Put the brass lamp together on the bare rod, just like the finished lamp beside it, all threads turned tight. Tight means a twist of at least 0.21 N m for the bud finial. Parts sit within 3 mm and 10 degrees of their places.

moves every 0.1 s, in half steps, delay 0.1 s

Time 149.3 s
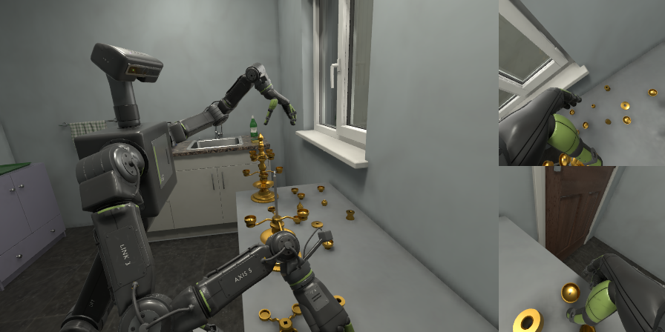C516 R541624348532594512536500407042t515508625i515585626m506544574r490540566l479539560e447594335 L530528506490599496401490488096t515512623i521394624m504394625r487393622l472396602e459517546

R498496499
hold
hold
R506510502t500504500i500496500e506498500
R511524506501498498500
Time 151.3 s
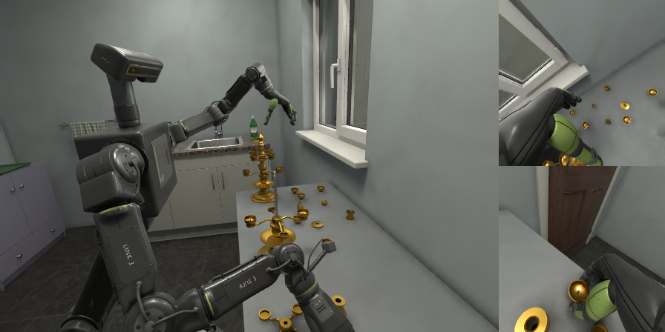C516 R544632349532594513537500407023t515519624i514570625m506544570r490540562l479539556e448595337 L530528506490599496401490488096t515512623i521394624m504394625r487393622l472396602e459517545

Rm500500497r500500497l500500498
hold
R498494499m500500497r500501497l500500498
R498490499
R498486499m500500497l500501498
R498486499
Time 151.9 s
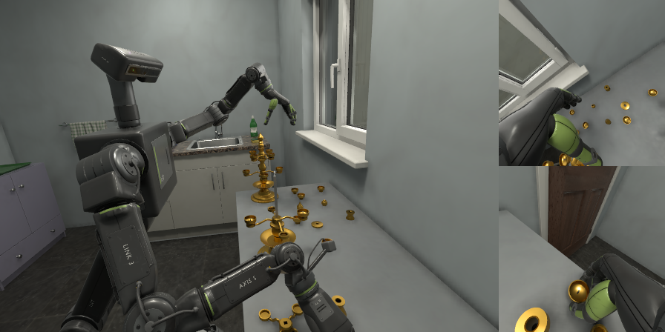C516 R544632349532594513537500407023t515518624i514570625m506544565r491541558l479540553e448595337 L530528506490599496401490488096t515512623i521394624m504394625r487393622l472396602e459517545

R498484499m500501498r499501499l500501499
R497480501498498499500
R497476501500494500500
R496472505500488500500r500502499l500501499
R492466512500482500500
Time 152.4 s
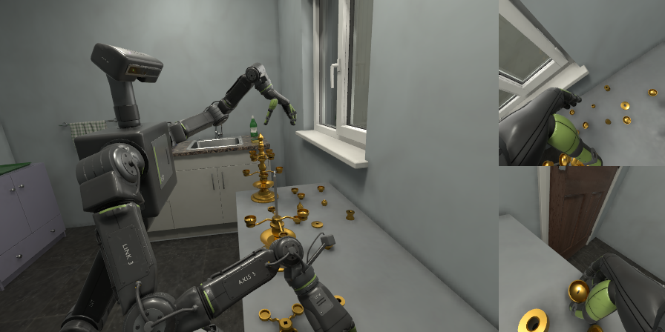C516 R544627349532594513539499408024t515518624i514570625m506545563r490542556l478541551e448594335 L530528506490599496401490488096t515512623i521394624m504394625r487393622l472396602e459517545

R485462520500476500500
R478456535502470501500
R474452546502466501500e494480473
R473450556502464501500
R471450564500462500500
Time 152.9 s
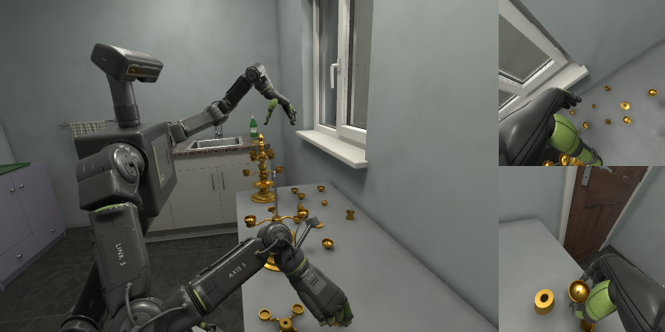C516 R540617357528594520560499420024t515518624i514570625m506545563r490543556l478542551e446591329 L530528506490599496401490488096t515512623i521394624m504394625r487393622l472396602e459517546

R471450570500462500500
R471448575502462501500
R472448579502462501500
R469450582502462501500
R463450582502462501500e532492511
